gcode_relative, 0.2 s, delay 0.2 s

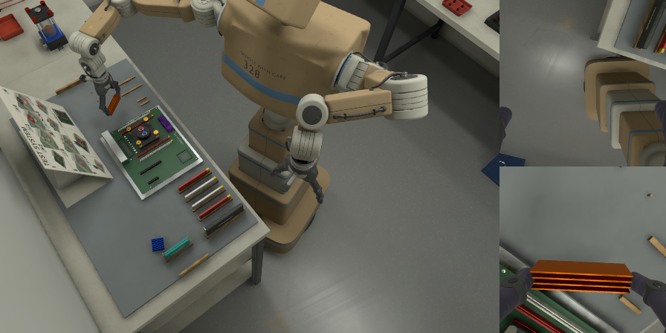R 319 -570 92, 0 0 -100, -95 -32 0, 81, tips 0 -51 146, 0 47 147. L 369 254 360, 0 0 -100, 0 -100 0, 126, tips 0 75 146, 0 -74 147. Base. Camera 842 410 1388, -39 -26 -88, -54 84 0

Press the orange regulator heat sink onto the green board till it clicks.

T1 G91 G1 X29.1 Y36.4 Z2.8 A0.0 B0.0 C12.9 S66.6
